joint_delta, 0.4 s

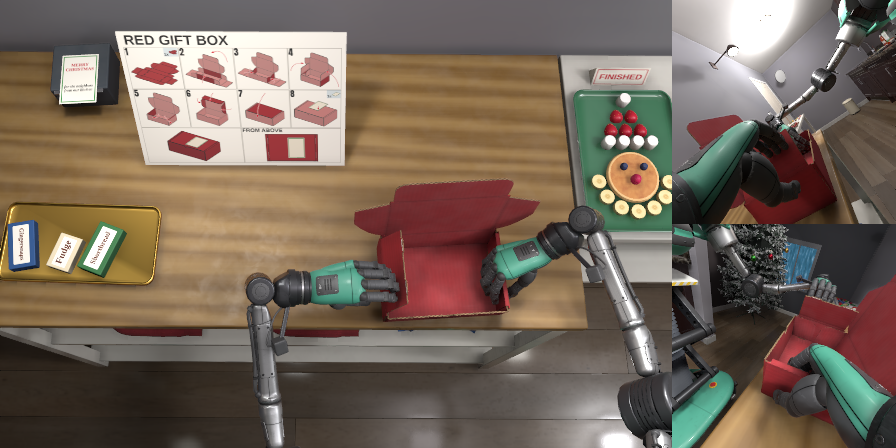R joints 70 22 -50 46 107 -101 -67, 524 -115 891, -43 18 -89, -5 97 22, 5, tips 15 36 124, 21 56 125, 3 55 125, -13 54 122, -27 65 109. L joints 38 18 0 81 99 -95 -69, 515 128 963, 1 -69 -72, -1 72 -69, 49, tips 15 -14 124, 21 -78 125, 4 -79 125, -12 -80 122, -27 -82 109. Torso joints 242. Base. Camera 268 220 2164, 31 -2 -95, -4 -100 0

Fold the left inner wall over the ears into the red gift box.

R500499500498500500499495t499514495i499491497m501497498r500498499l499501500 L523511413543393520547501t500499500i500499500m500499500r500501500l500501500 B500500500
